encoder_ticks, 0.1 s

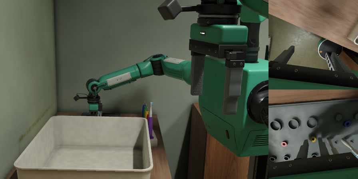R joints 86 81 -103 84 -89 73 10, 505 -648 32, -1 0 -100, -13 -99 0, 29. L joints 166 68 -134 97 118 -115 26, 432 488 473, 0 0 -100, 0 -100 0, 110. Torso joints 599. Base. Camera 685 968 606, -23 -95 -23, -97 23 2
3029,2972,874,3001,1039,2884,2158,29,3940,2819,521,3156,3393,736,2338,110,599,0,0,2048

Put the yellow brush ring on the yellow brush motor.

3010,2966,868,2994,1040,2858,2158,29,3940,2819,521,3157,3393,736,2339,110,599,0,0,2048
